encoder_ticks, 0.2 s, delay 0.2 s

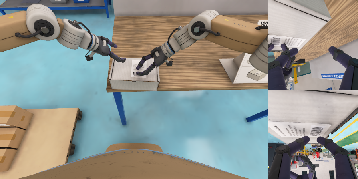R joints 84 18 -92 64 -50 28 -38, 481 -22 104, -5 71 -70, -100 -4 3, 16, tips 0 -16 146, 0 16 147. L joints 86 31 -89 91 -43 -12 -9, 548 72 151, 47 -54 -70, 84 51 18, 69, tips 0 44 145, 0 -42 145. Torso joints 483. Base. Head 0 57. Camera 94 1 538, 53 0 -84, 0 -100 0
3004,2249,1000,2772,1475,2369,1610,16,0,-16,146,0,16,147,3030,2395,1039,3086,1559,1915,1940,69,0,44,145,0,-42,145,483,0,0,2048,2049,2701

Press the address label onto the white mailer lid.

2995,2243,992,2755,1484,2373,1600,15,0,-17,145,0,16,146,3066,2502,1045,3153,1534,1971,1938,69,0,44,145,0,-43,145,484,0,0,2048,2049,2701
